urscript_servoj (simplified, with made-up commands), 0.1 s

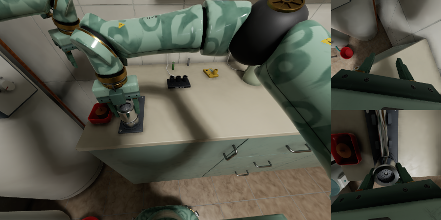R joints 123 -7 -99 80 -100 100 -136, 448 106 72, 0 -1 -100, 16 -99 1, 57. L joints 129 27 -115 59 -118 107 -134, 679 307 147, 21 28 -94, 79 -62 0, 60. Torso joints 227. Base. Head -4 49. Camera 194 -5 358, 66 -5 -75, -7 -100 0
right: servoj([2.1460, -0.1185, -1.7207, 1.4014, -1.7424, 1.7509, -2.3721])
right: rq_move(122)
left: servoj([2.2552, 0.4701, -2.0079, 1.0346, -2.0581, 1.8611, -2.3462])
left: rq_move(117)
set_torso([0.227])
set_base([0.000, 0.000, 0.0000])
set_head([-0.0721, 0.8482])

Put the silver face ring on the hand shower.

right: servoj([2.1381, -0.1196, -1.7239, 1.4000, -1.7466, 1.7468, -2.3359])
right: rq_move(144)
set_base([0.000, 0.000, 0.0001])
